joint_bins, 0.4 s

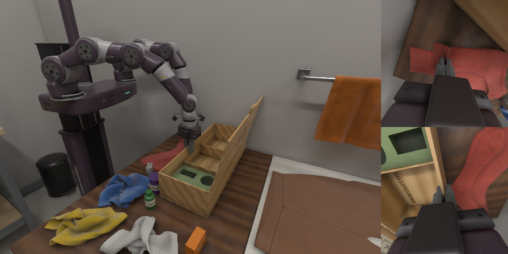R joints -16 65 19 56 0 40 116, 549 -45 93, 0 0 -100, -99 17 0, 11. L joints -3 62 21 81 1 16 15, 475 170 33, 1 -1 -100, 23 -97 1, 4. Torso joints 825. Base. Camera 797 -723 532, -31 86 -41, 94 34 -1

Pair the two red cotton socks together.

131 139 120 116 128 137 125 0 128 128 128 128 128 128 128 0 128 128 128 128
